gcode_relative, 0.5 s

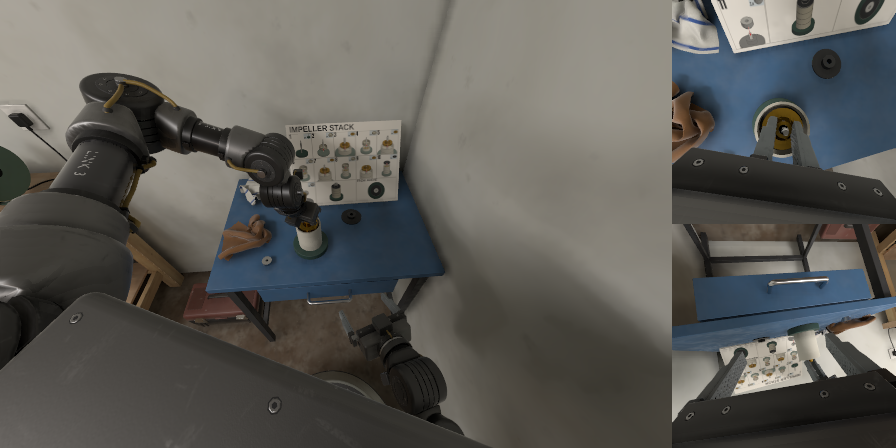R 346 19 870, 67 57 -47, -65 76 0, 110. L 528 246 934, 42 -2 -91, -5 -100 0, 21. Base. Head 18 50. Camera 123 24 1455, 61 20 -77, 31 -95 0

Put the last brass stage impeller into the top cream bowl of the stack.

T2 G91 G1 X0.0 Y0.1 Z-12.0 A0.0 B0.0 C0.0 S15.1
